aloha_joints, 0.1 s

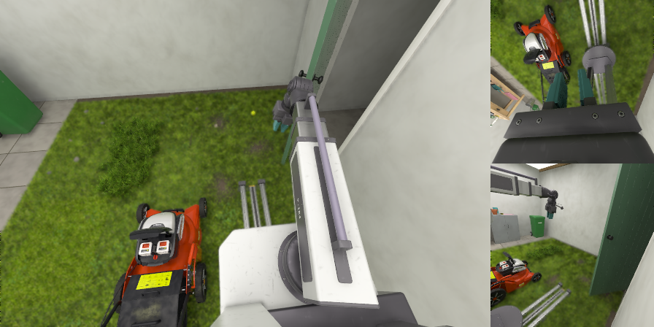R joints 9 56 56 13 -91 -1, 559 -37 1205, 2 23 -97, -14 -96 -23, 22. Torso joints 913. Base. Camera 24 162 1780, 54 -6 -84, -11 -99 0
[0.155, 0.056, 0.056, 0.231, -1.587, -0.009, 0.24, 0.913, 0.000, 0.000, 0.000]

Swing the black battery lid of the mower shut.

[0.072, 0.052, 0.052, 0.321, -1.599, 0.108, 0.00, 0.913, 0.000, 0.000, 0.000]
